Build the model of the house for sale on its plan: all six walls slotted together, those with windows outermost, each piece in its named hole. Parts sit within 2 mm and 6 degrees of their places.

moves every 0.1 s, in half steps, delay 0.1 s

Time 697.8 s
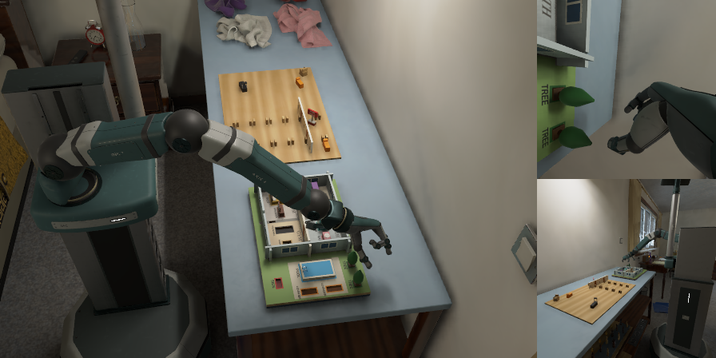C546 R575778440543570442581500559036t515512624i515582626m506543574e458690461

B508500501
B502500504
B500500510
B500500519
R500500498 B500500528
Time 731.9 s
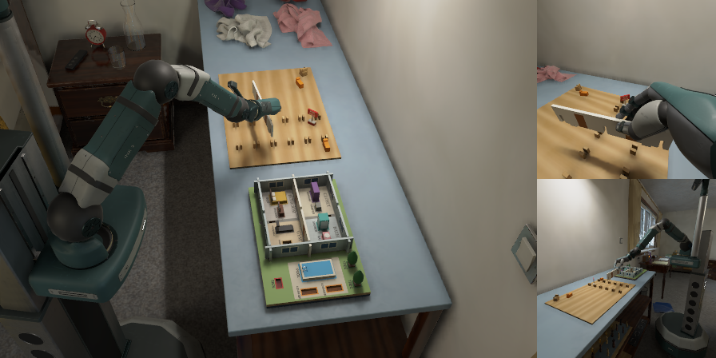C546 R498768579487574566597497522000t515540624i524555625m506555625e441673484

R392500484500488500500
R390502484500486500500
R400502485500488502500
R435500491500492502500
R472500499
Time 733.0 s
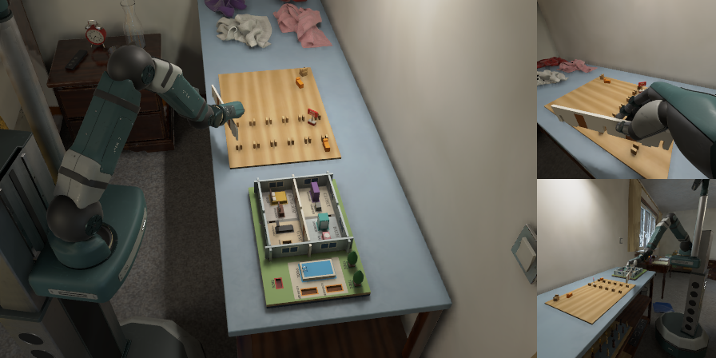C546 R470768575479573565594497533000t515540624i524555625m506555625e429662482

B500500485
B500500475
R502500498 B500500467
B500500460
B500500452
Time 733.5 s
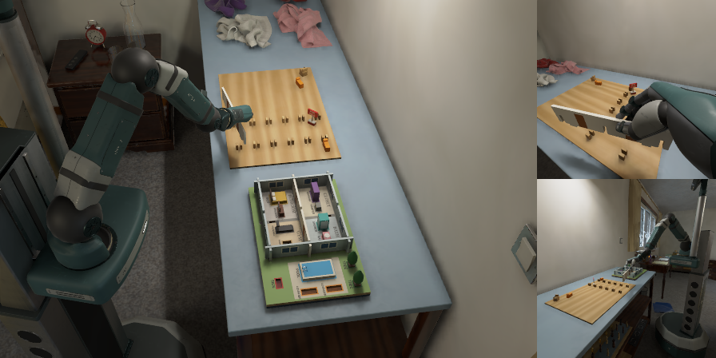C546 R480768569483573566596497527000t515540624i524555625m506555625e432662479

B500500445
R502500498 B500500438
B500500433
B500500427
Rt503524490i497487495m499488494 B500500424
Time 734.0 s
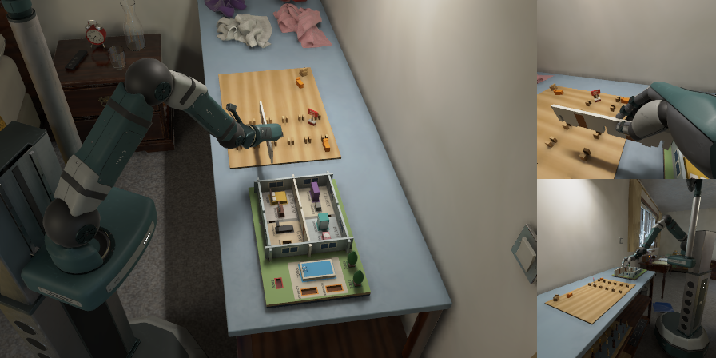C546 R506768547497574568600497507000t515540624i524555625m506555625e441662468

B500500419
R500498498 B500500415
B500500413
B500500412
B500500411
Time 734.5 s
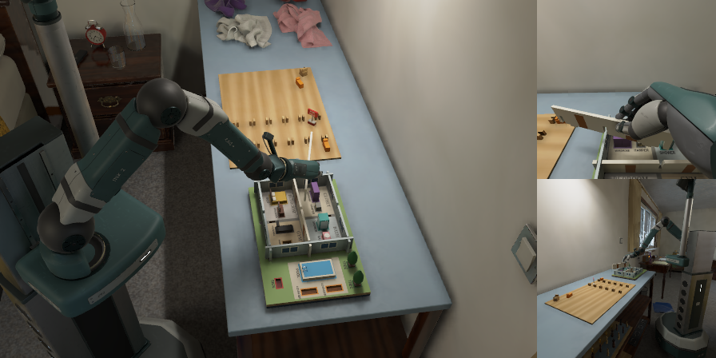C546 R534768507516574566598497479000t515540624i525554626m505555625e450662450

B500500411
B500500412
R500500498 B500500415
B500500417
B500500420
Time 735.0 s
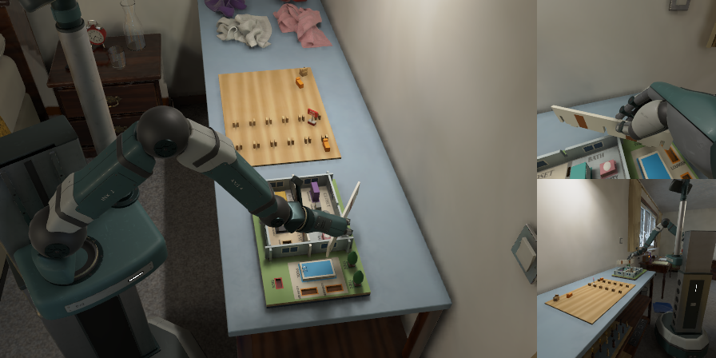C546 R551768456536574558586497450000t515540624i525554626m505555625e454662428

B500500424
B500500429
R500498500500500500500 B500500435
B500500441
B500500448
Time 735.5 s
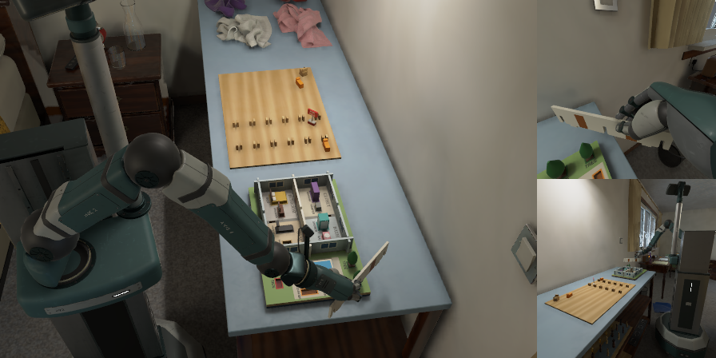C546 R552768411550574546570497429000t515540624i525554626m505555625e451662410

R500500502i496487494 B500500455
B500500463
B500500471
B500500479
R498500502 B500500487
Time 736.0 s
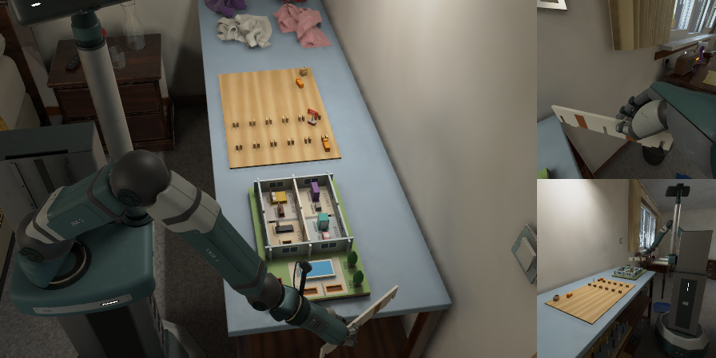C546 R548768386556573538558497419000t514540624i524554625m505555625e447662400

hold
R500498502 B496500500
B491500501
B485500501
B479500501
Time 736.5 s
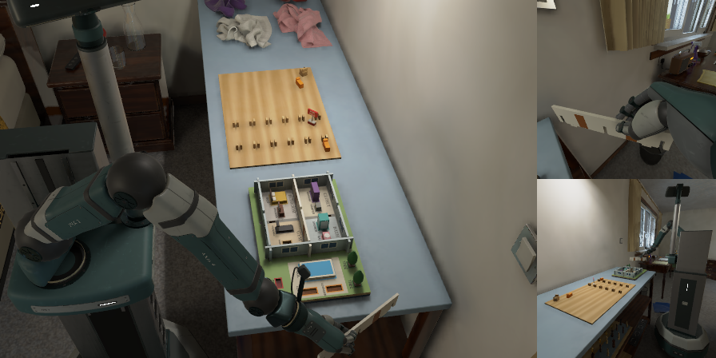C546 R547768384557573537557498418000t514540624i524554625m505555625e446662400

B473500501
B467500500
B462500500
B457500500
B452500500
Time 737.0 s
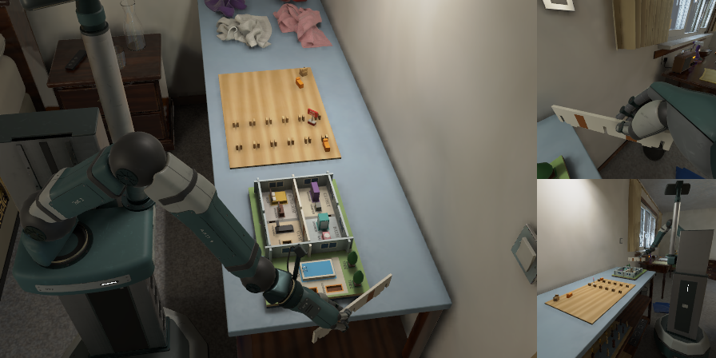C546 R545768398557573537557498418000t514540624i524554625m505555625e444662414

B447500500
B443500501
B440500501
B435500501
B432500500
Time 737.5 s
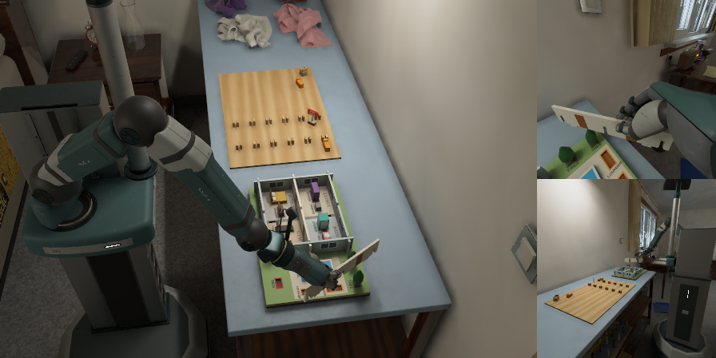C546 R541768426557573537557498418000t514540624i524554625m505555625e441662441

Rt502524490 B429500500
B427500500
B425500501
B423500501
B421500501
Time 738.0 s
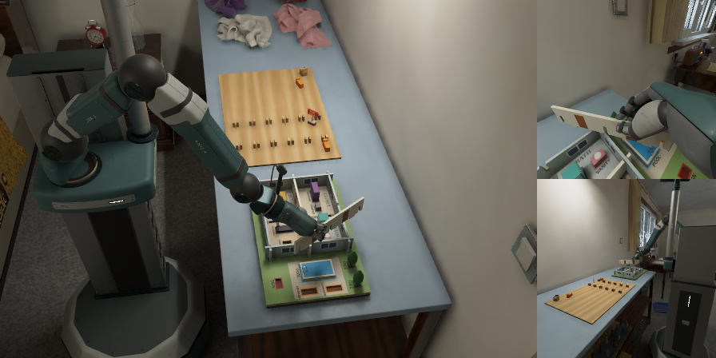C546 R536768462557573537557497418000t514539624i524554625m505555625e436662477

B421500501
B421500501
B422500500
B422500500
B423500501
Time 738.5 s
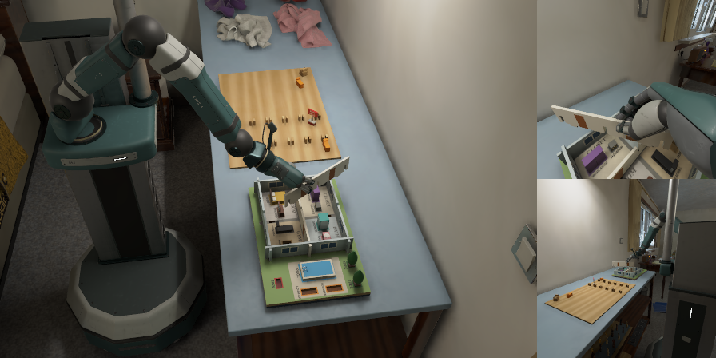C546 R530768502557573537557497418000t514539624i524554625m505555625e430662517

B424500501
B426500501
B429500500
B432500500
B435500500
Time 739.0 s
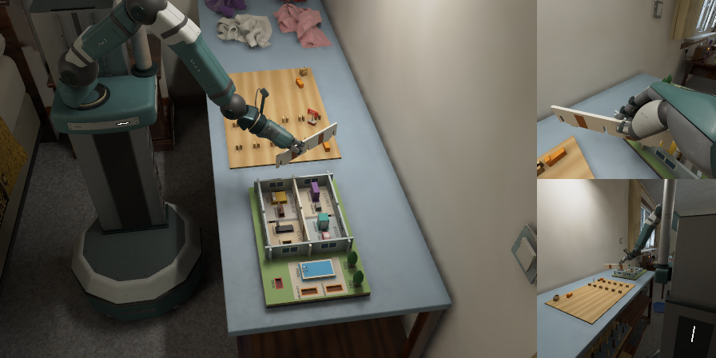C546 R525768541557573537557497418000t514539624i524554625m505555625e424662556

B438500501
B443500501
B447500501
B452500500
B457500500
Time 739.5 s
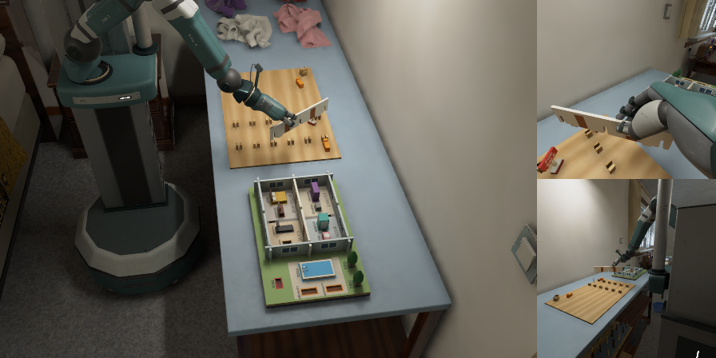C546 R520768571557573537558497418000t514539624i524554625m505555625e420662586

B462500500
B467500500
B473500500
B479500500
B485500500
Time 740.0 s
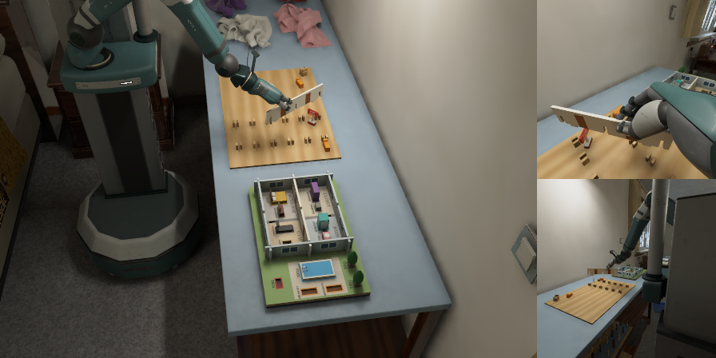C546 R518768590557573537558497418000t514539624i524554625m505555625e417662605

B491500500
hold
Rt503524489i496486493m501488493
hold
hold
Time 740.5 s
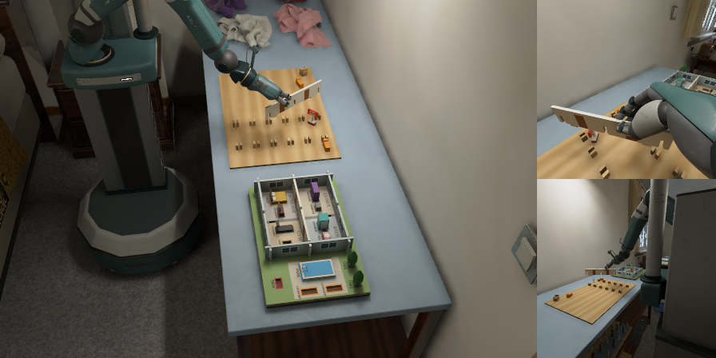C546 R517768594557573538558497418000t514539624i523554625m505555625e417662609

Ri498487494m499490495
hold
hold
R499500476500504500500
R498500450500508500500
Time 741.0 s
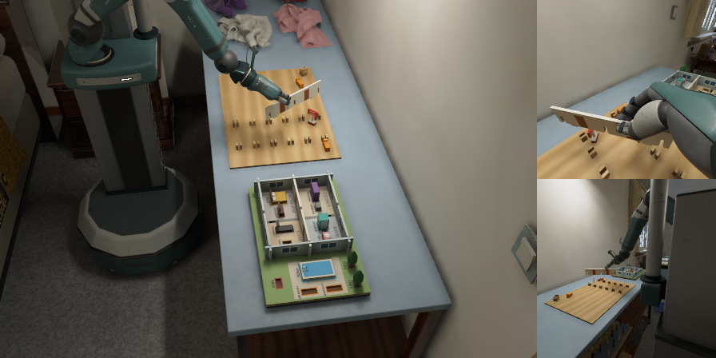C546 R517768594557573538558497418000t514539624i522554625m508555625e417662609

R499500420502514500500
R499500403502518500500
R500498391502518500500i499488495
R499498387500518502500
R497498386502518502500
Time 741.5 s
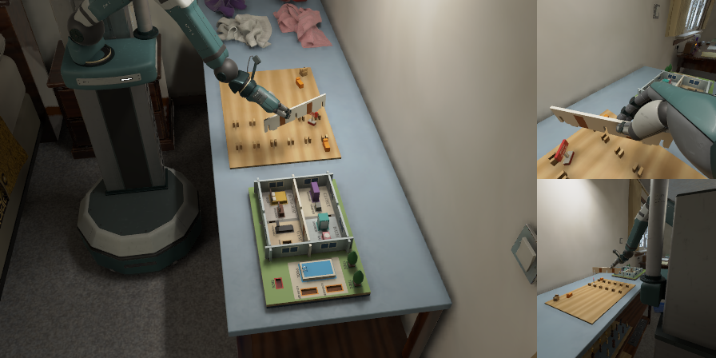C546 R517768575560573531547499412000t514539624i522554625m508555625e416665602

R497500386502518500500
R497500386502518500500
R497500386502518500500
R497500386502518500500t504524490m497489494
R497500386502516500500
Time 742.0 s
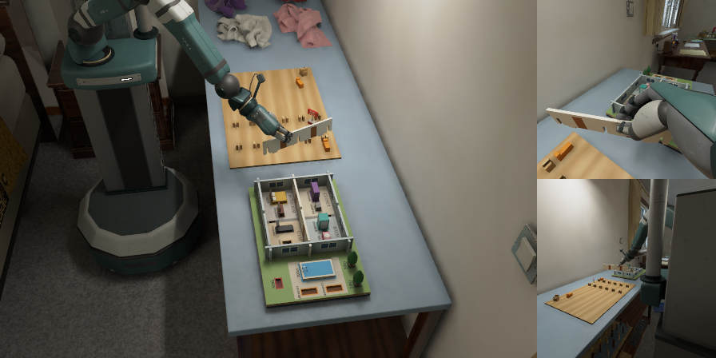C546 R517768546564573523533501406000t514540624i524553625m508556625e416670591

R497500388502516500500
R499500385502516500500
R497502386502516500500
R497504386502514500500t505525489m499488494
R497506388500514500500
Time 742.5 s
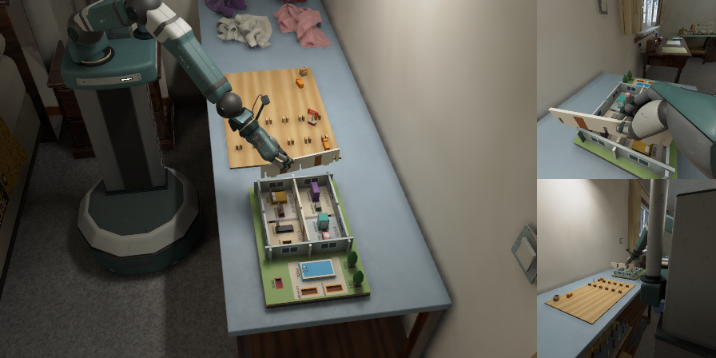C546 R518768517566573515519503402000t514539624i524554625m506555625e416680580

R498512390500512500500
R497526404500512500500
R497536424500510498500
R497526456
hold
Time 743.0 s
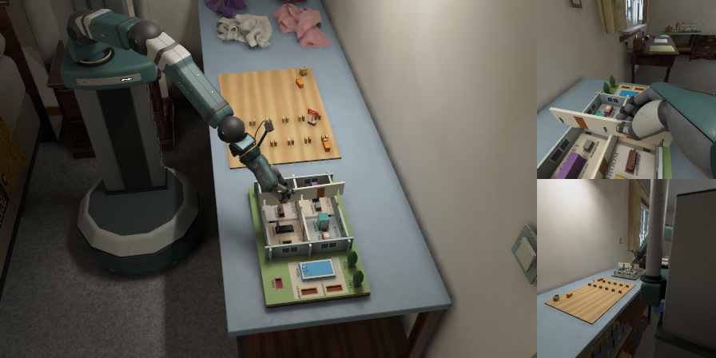C546 R518773493567573509509504401000t514539624i524554625m506555625e417698569

R498498496
R498500500
hold
hold
R498508502502504496500
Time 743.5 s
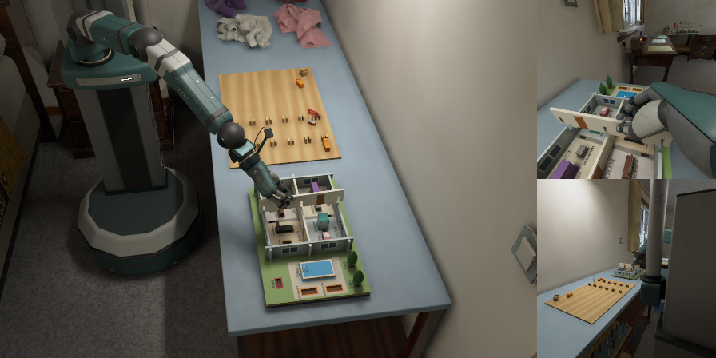C546 R517775490568573508508504400000t514539624i524554625m506555625e417701568

R498518502505506493500t506525489
R498524502
R498524500
R498526500
R500528500
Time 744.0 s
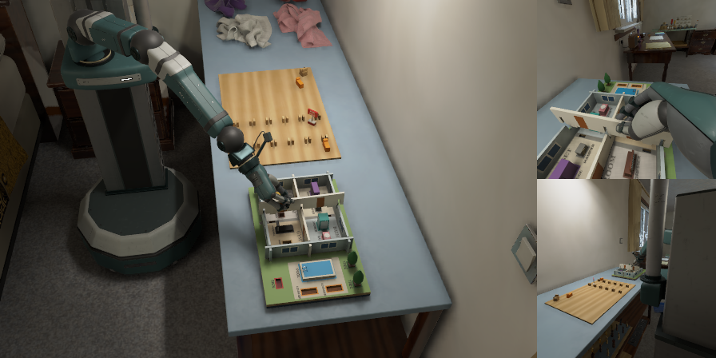C546 R517779490570571508506506400000t514539624i524554625m506555625e417703568

R500526500
R500522500
R498522500
R500520500
R500518500
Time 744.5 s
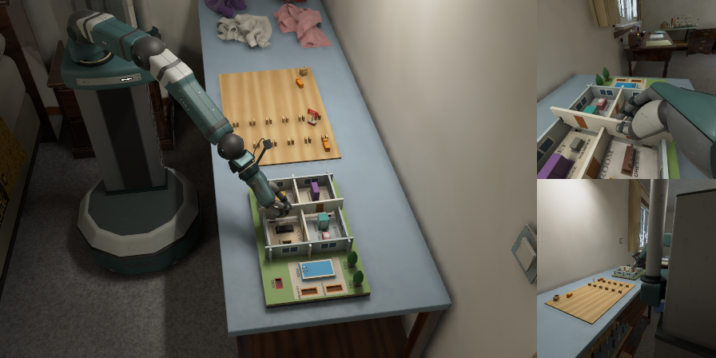C546 R517785490570571508506506400000t514539624i524554625m506555625e418708567

R500516500
R502514500
R502516500
R504516500498496504500
R506516499497494508500
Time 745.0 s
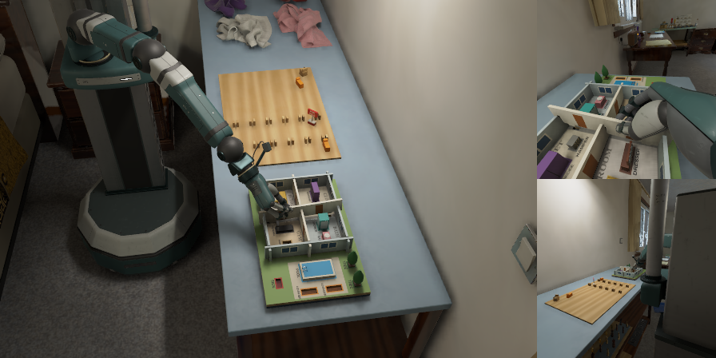C546 R517788490571570508506505400000t514539624i524554625m506555625e418710567

R506516501499494508500
hold
hold
R504488502
R504460500
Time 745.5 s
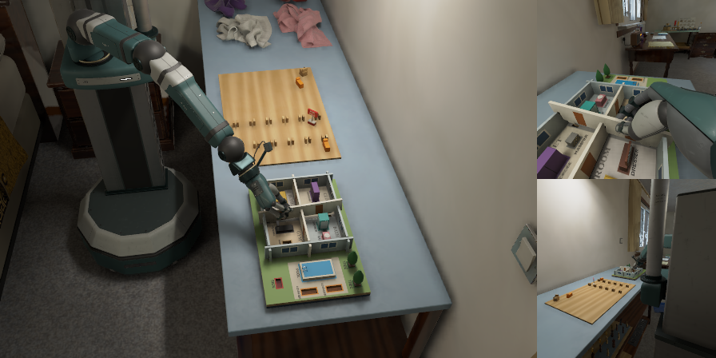C546 R517788490568573508508504400000t515539624i524554625m506555624e418711567

R504430500
R500420502
R498446500
R500480500
hold
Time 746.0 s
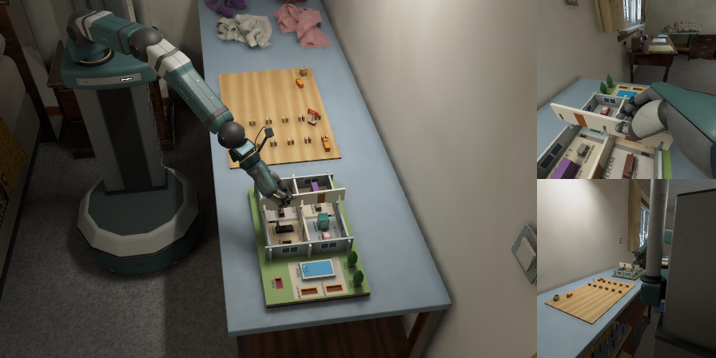C546 R517774491567573509509504400000t515539624i524554625m506555625e417701568

hold
hold
hold
R500480500
R494462503
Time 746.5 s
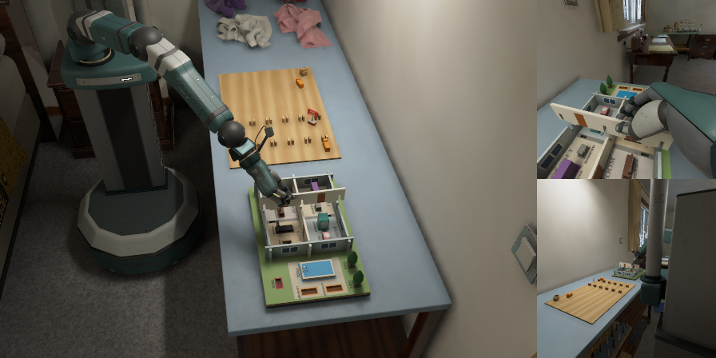C546 R517774490567574509508504400000t515539624i524554625m506555625e417701568

R467464514498500500500
R434484525498502502500
R413496536
R408500539498502502500
R406500539498502502500
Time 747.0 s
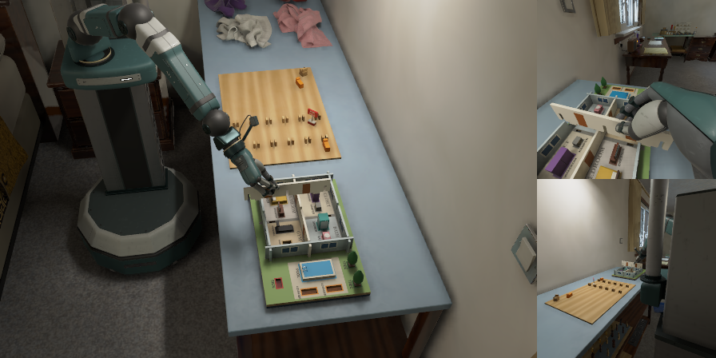C546 R504768496567574507507503400000t515539624i524554625m506555625e412684571

R408500539498502502500
R408500541498502504500
R408500539498502504500
R408500539498504502500
R415500536498504502500
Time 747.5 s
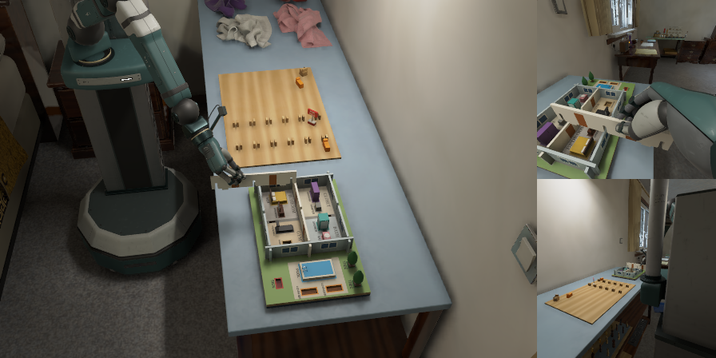C546 R480768506565576503504501400000t515539624i524554625m506555625e402667575

R446502524
R479502508
R498502500
hold
B500500501
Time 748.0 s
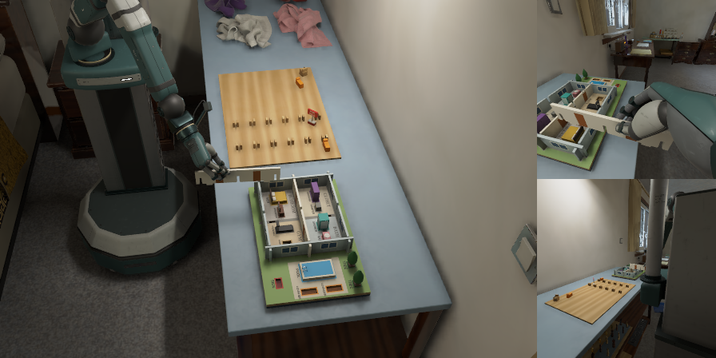C546 R471768509565576502503500400000t515539624i524554625m506555625e397661578

B500500507
B500500518
B500500532
R502500504 B500500545
B500500556
